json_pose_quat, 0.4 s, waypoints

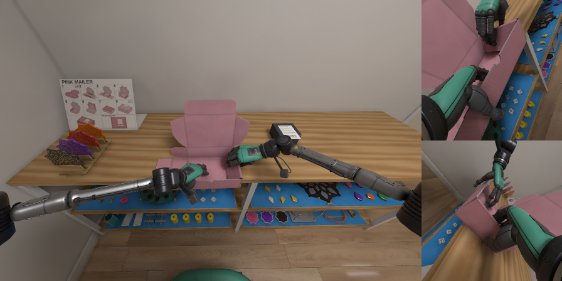R 521 -113 38, 28 33 -90, -14 94 30, 33, tips 15 27 124, 21 77 125, 4 74 125, -13 69 122, -27 69 109. L 448 55 7, 13 -7 -99, -80 58 -15, 96, tips 16 8 123, 21 -106 124, 4 -107 125, -13 -107 122, -28 -104 102. Base. Head 0 37. Camera 121 0 546, 74 0 -67, 0 -100 0
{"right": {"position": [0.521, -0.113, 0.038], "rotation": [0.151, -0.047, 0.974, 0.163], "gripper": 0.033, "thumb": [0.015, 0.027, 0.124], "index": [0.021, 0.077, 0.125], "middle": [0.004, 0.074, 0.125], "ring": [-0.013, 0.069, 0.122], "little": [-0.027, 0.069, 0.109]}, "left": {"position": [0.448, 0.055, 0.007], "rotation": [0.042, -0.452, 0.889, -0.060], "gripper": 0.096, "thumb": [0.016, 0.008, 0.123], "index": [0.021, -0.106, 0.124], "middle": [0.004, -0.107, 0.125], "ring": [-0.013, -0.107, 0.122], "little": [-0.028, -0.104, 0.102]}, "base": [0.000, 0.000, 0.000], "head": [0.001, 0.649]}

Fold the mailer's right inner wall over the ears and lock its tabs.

{"right": {"position": [0.533, -0.120, 0.029], "rotation": [0.275, -0.048, 0.955, 0.097], "gripper": 0.030, "thumb": [0.015, 0.033, 0.124], "index": [0.021, 0.078, 0.125], "middle": [0.003, 0.073, 0.125], "ring": [-0.013, 0.068, 0.122], "little": [-0.027, 0.060, 0.109]}, "left": {"position": [0.446, 0.058, -0.002], "rotation": [0.032, -0.454, 0.889, -0.044], "gripper": 0.084, "thumb": [0.015, 0.007, 0.123], "middle": [0.004, -0.095, 0.128], "ring": [-0.013, -0.107, 0.121]}, "head": [0.002, 0.649]}
